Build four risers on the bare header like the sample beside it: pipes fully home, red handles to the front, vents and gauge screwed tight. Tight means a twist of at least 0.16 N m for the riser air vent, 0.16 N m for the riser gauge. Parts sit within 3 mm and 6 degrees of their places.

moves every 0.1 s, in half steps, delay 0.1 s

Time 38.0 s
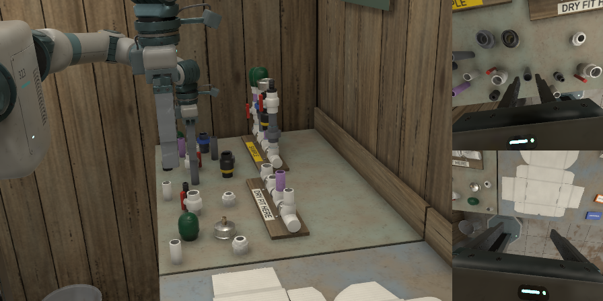C520 R472572449500600500511500401128e420476387 L465645627500600500514500401043e399562680

L498518499
L498538499
L498552499
L498552499
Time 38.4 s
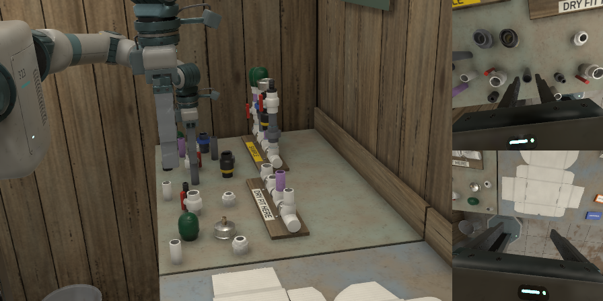C520 R472572449500600500511500401128e420476387 L465649627500600500514500401043e400563679

L498536499
hold
L498504499
L498500499
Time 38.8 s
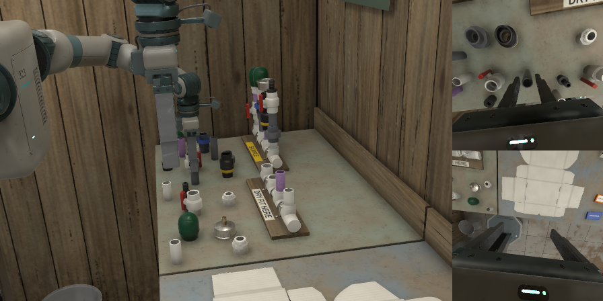C520 R472572449500600500511500401128e420476387 L465655627500600500514500401043e401566679

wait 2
L498498499501500498460
L498498499501500498460
L498498499500500500460
hold
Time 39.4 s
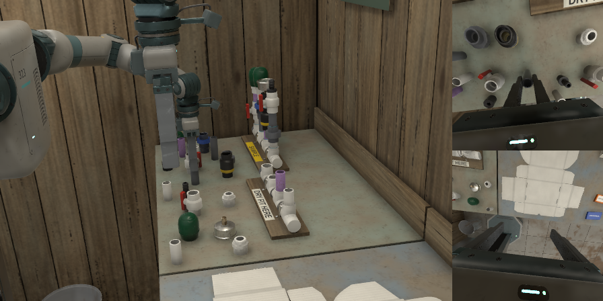C520 R472572449500600500511500401128e420476387 L465655627500600500514500401026e400566679

L505482496
L516452488e521484496
L545432470
L580432449
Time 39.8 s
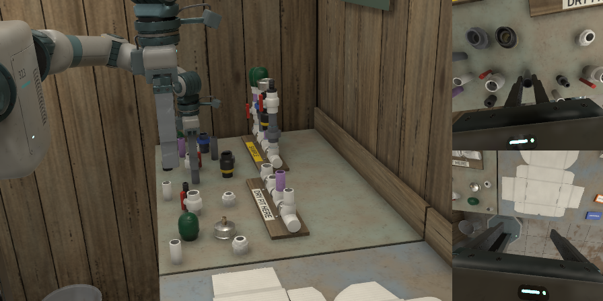C520 R472572449500600500511500401128e420476387 L466653627500600500514500401026e401566679

L611442432
L628450422
L635454418
L636456417e635498418
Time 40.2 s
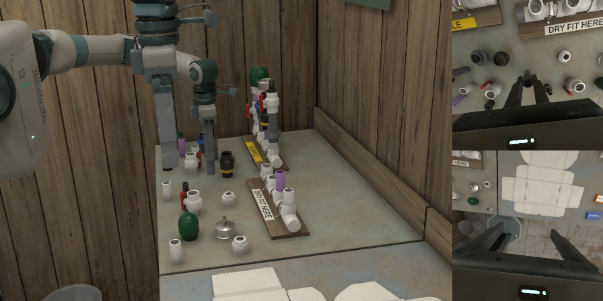C520 R472572449500600500511500401128e420476387 L482643617499600500514500401025e417565673

L633456418e629490413
L633456418
L632458419
L631464421
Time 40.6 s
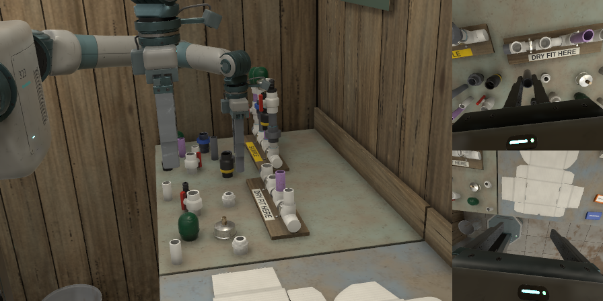C520 R472572449500600500511500401128e420476387 L504636604499600500514500401025e439565659

L610480434
L572500456
L535514479
L512516495
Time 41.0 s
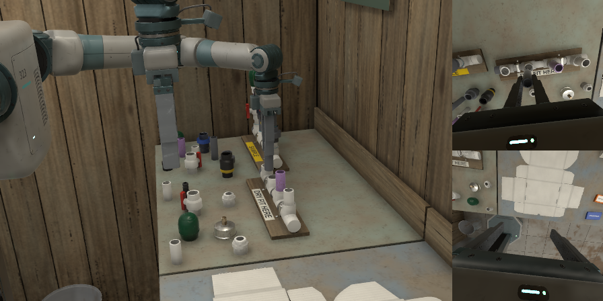C520 R472572448500600500511500401128e420476387 L524632592499600500514500401025e455564643

L502512501
hold
hold
hold
